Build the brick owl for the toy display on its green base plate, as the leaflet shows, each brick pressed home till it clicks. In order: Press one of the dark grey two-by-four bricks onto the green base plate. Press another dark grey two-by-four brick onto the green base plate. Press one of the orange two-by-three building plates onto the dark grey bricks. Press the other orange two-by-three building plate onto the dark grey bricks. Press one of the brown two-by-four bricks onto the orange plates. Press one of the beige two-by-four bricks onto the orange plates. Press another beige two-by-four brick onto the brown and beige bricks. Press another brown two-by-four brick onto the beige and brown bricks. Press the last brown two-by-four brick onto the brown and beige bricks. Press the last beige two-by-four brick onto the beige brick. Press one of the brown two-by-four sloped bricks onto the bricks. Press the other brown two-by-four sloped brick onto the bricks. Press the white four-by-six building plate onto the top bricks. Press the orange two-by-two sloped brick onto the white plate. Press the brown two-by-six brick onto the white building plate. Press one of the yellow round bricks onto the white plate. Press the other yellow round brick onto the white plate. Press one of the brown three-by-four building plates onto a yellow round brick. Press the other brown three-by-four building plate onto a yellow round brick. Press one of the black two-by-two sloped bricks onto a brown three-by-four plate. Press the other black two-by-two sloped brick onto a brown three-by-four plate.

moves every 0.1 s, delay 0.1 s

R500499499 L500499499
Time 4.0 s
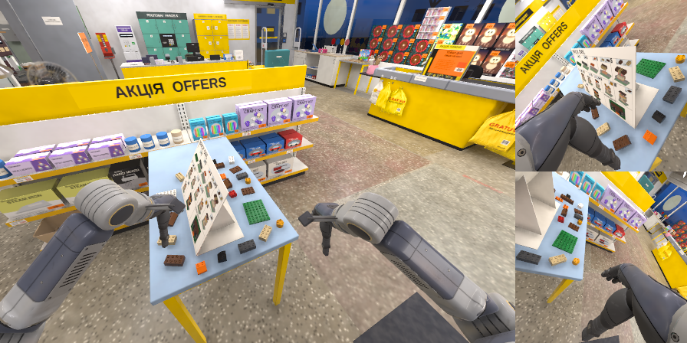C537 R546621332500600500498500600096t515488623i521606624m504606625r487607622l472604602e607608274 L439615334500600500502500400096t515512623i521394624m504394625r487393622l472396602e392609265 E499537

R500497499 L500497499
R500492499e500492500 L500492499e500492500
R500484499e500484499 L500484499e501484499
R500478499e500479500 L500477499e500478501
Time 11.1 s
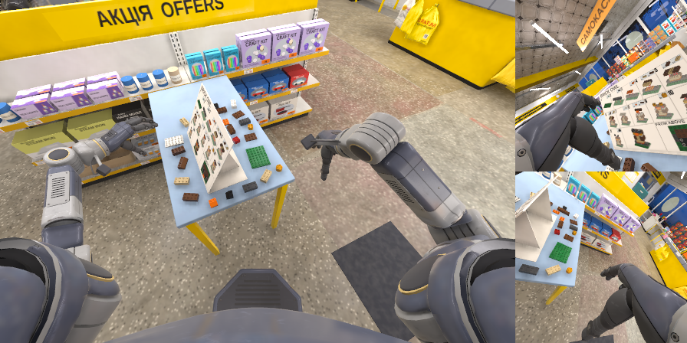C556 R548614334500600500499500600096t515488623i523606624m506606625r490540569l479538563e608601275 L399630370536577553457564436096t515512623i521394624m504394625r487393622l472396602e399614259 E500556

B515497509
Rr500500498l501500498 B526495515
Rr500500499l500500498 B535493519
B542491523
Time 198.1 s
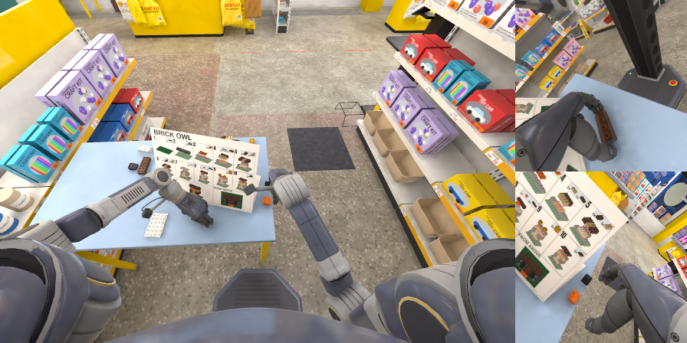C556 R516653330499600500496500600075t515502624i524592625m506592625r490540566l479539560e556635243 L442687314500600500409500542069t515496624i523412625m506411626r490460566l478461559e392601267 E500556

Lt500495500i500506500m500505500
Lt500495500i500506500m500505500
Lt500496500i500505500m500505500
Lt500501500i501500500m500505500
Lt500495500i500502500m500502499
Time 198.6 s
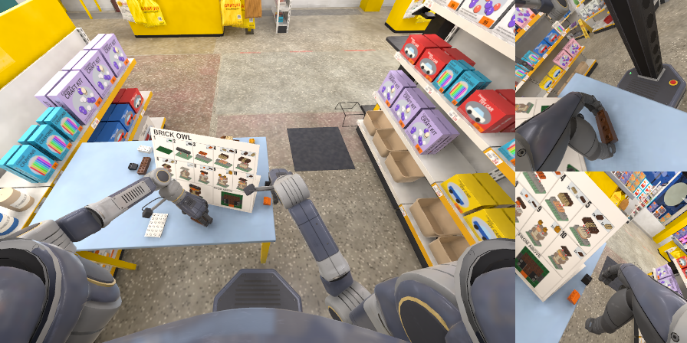C556 R516653330499600500496500600075t515502624i524592625m506592625r490540566l479539560e556635243 L442687314500600500409500542061t515492624i524417625m506416626r490460566l478461559e392601267 E500556

R501502500t500506500i500495500m500496500 L501498499t501487500i500505500m500504499r500500498l501500498
R498512502500502500500t500514500i500487500m500488500 L501491499t501480498i499508499m500506498r500500497
R495524504500505500500i500487500m500488500 L501483499i499509500m500508499l501499497
R491534507500507500500t500504500i500498500m500499500 L501481499t501481498i499510499m500509498r500500497
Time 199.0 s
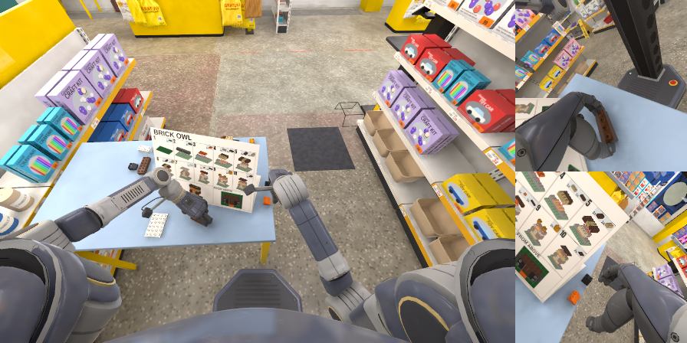C556 R515656330499600500497500600064t515507624i524586625m506587625r490540566l479539560e556635243 L442685314500600500409500542059t515491624i524417625m506417625r490460564l479461558e391601267 E500556

R490540509500508500500t501514499i499494500m500494500r500500498l500500498 L501483499t501482498r500500497l501500498e494491500
R491535508501507500500t500501500i500499500m500499500r500500499l501500500 L500489499l500500498
R494526505501505500500t501512499i500491500m500491499r500500498l500500499 Lr500500497l500500498
R498513502501503500500t500496500i501500500m500498500r500500501l500500501 L501499499
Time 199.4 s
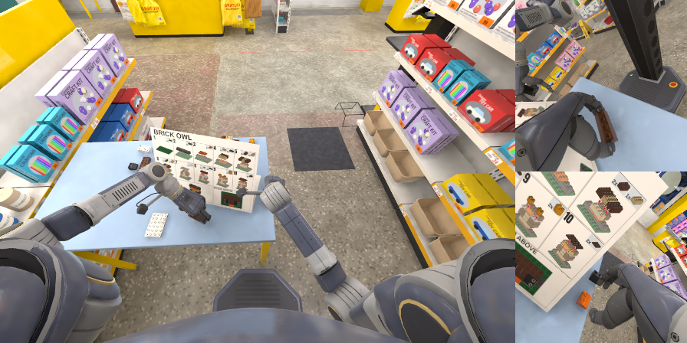C556 R511673334500600500509500600044t515519624i523578625m506579625r490540565l479539559e556635246 L442679314500600500409500542058t515491624i524417625m506417625r490460561l479460555e388597266 E500556

R500503500 Lr500499497l500499498
Rt499494501i500503500
hold
Lr500499499l500499498
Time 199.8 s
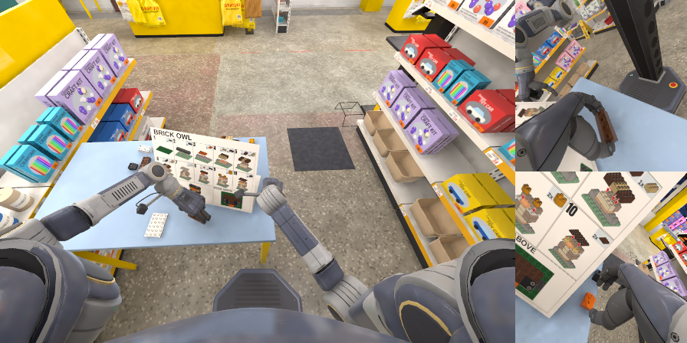C556 R510675335500600501511499599046t515516624i524577625m506577625r490540566l479539560e556635246 L442679314500600500409500542058t515491624i524417625m506417625r490459558l478459552e388597266 E500556

hold
hold
Lt500482498r500499499
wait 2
R500508499
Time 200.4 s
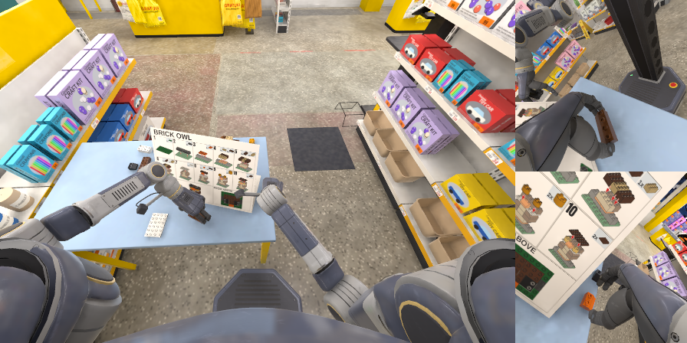C556 R510675335500600501510499599046t515516625i524578625m506577625r490540566l479539560e556635246 L442679314500600500409500542058t514491624i524418625m506417625r490458556l478458551e388597266 E500556

R500516500
R501519500499499500500
R501519500
R501515500500499500500
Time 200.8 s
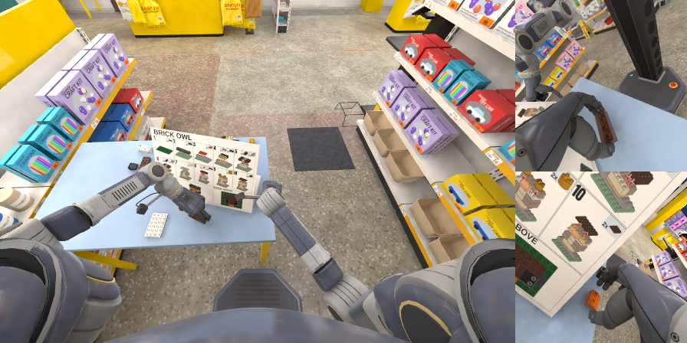C556 R510682335500600499510501600046t515516625i524578625m506577625r490540566l479539560e556635246 L442679314500600500409500542058t514491624i524418625m506417625r490458556l478458551e389597266 E500556

R501510500t500506500i500496500m500496500
R501506499t500507500i500495500
Ri500495500m500496500
Rt500505500i500495500m500496500
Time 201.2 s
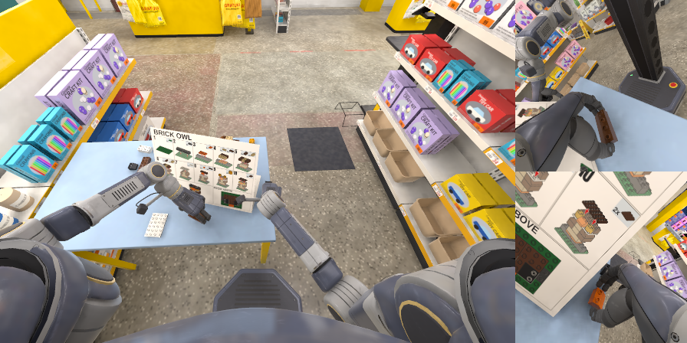C556 R510686335500600500509500600036t515522625i524573625m506573625r490540566l479539560e556635245 L442679314500600500409500542058t514491624i524418625m506417625r490458556l478458551e388597266 E500556

Rt500505500i500495500m500496500
Rt500505500i500495500m500496500 Lt502482498m499509499r499499499
Rt500505499i500495500m500496500
Rt500501499i500499500m501500500
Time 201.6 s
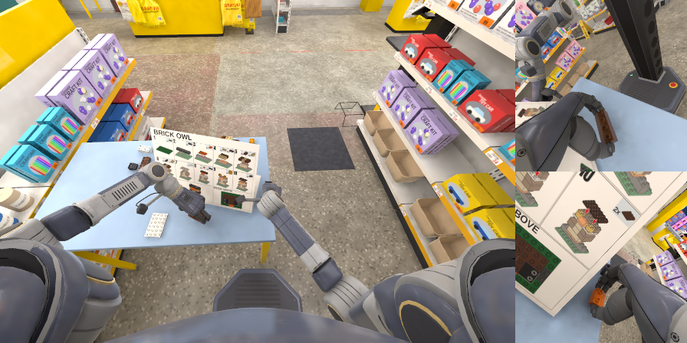C556 R510686335500600500509500600029t515525625i524569626m506570625r490540566l479539560e556635245 L442679314500600500409500542058t515491624i524418625m506417625r490457556l478458551e388597266 E500556

Rt501508498i499497499m500498499r500500499l500500499
R501497499t501515496i499494498m500495498r500500497l501500497
R501487499t502519495i499491497m500492497
R503475498500499500500i499491498r500500497l501501497
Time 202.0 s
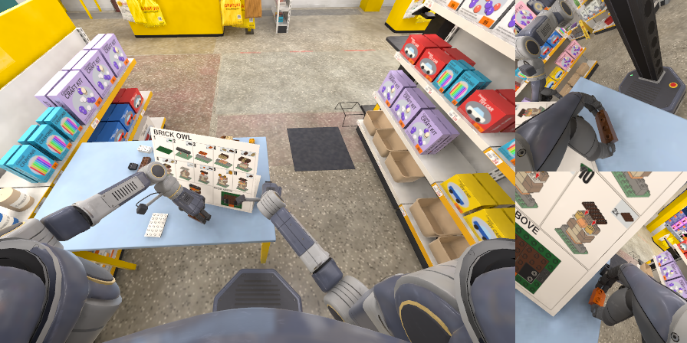C556 R510684335500600500509500600027t515527624i524569625m506569625r490540564l479539557e556635245 L442679314500600500409500542058t515491624i524418625m506417625r490457556l478458551e388597266 E500556

R510464492500492500500t502517496r500500497l501500497
R518457484500484500500l500500498
R525455478500477500500r499500497l500500498
R528457475500473500500
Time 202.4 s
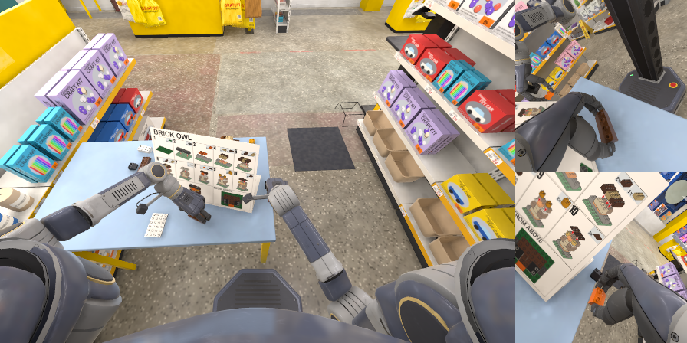C556 R516669330500600500492500600026t515527624i524569625m507569625r491540561l479539555e557635240 L442679314500600500409500542058t515491624i524418625m506417625r490457556l478458551e389597266 E500556

R529458475500472500500r500500497l500501498
R530458475499472500500
R528459476499472500500
R525463478500474500500r500501498l500501498
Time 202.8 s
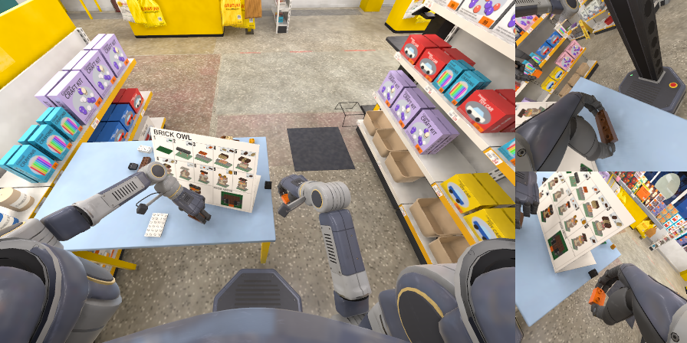C556 R530647319500600500447500585026t515527624i524569625m507569625r490540558l479540553e555634232 L442679314500600500409500542058t515491624i524418625m506417625r490457556l478458551e388597266 E500556

R521470482500480500500
R516478486499485500500 Lt500481499m500508499
R509489492499492500500r499502499l500501500
hold
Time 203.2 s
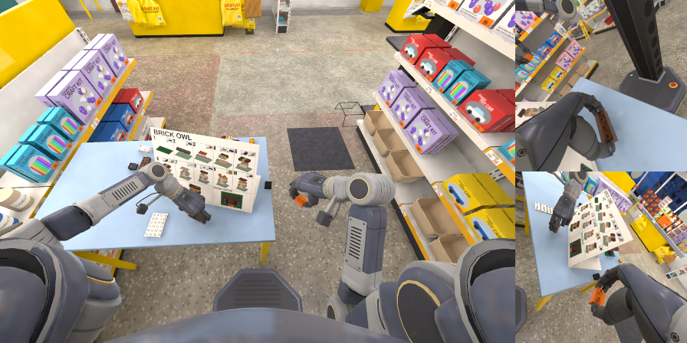C556 R536638313500600501429499571026t515527624i524569625m507569625r490541556l478541551e554635238 L442679314500600500409500542059t514491624i524418625m506417625r490457556l478458551e388597266 E500556

hold
hold
hold
hold
B500496505
